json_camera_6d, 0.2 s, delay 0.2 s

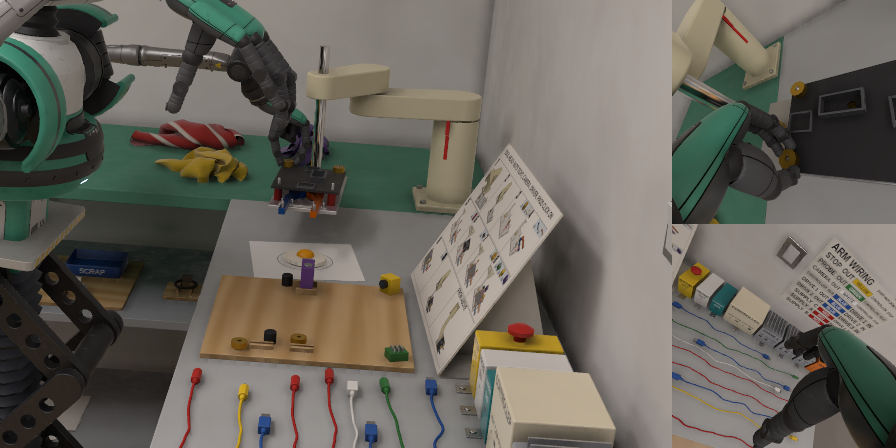R -114 -125 1195, -7 95 31, 100 9 -4, 96, tips 15 -12 123, 21 106 124, 4 106 125, -13 107 122, -28 104 102. L -97 -132 2272, -8 95 32, -90 7 -42, 17, tips 16 -31 124, 24 -63 125, 6 -63 125, -10 -42 56, -22 -42 51. Base. Camera 713, 8 -95 -31
{"right": {"position": [-0.114, -0.125, 1.195], "rotation": [0.067, -0.302, 0.951, 0.995, 0.090, -0.042], "gripper": 0.096, "thumb": [0.015, -0.012, 0.123], "index": [0.021, 0.106, 0.124], "middle": [0.004, 0.106, 0.125], "ring": [-0.013, 0.107, 0.122], "little": [-0.028, 0.104, 0.102]}, "left": {"position": [-0.097, -0.132, 2.272], "rotation": [0.423, 0.316, -0.849, -0.903, 0.069, -0.424], "gripper": 0.017, "thumb": [0.016, -0.031, 0.124], "index": [0.024, -0.063, 0.125], "middle": [0.006, -0.063, 0.125], "ring": [-0.010, -0.042, 0.056], "little": [-0.022, -0.042, 0.051]}, "base": [0.000, 0.000, 0.000]}

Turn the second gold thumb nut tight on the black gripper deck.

{"right": {"position": [-0.114, -0.124, 1.195], "rotation": [0.067, -0.302, 0.951, 0.995, 0.090, -0.042], "gripper": 0.096, "thumb": [0.015, -0.012, 0.123], "index": [0.021, 0.106, 0.124], "middle": [0.004, 0.106, 0.125], "ring": [-0.013, 0.107, 0.122], "little": [-0.028, 0.104, 0.102]}, "left": {"position": [-0.096, -0.134, 2.271], "rotation": [0.385, 0.317, -0.867, -0.920, 0.061, -0.387], "gripper": 0.021, "thumb": [0.016, -0.028, 0.124], "index": [0.024, -0.065, 0.125], "middle": [0.006, -0.065, 0.125], "ring": [-0.009, -0.041, 0.057], "little": [-0.021, -0.041, 0.051]}, "base": [0.000, 0.000, 0.000]}
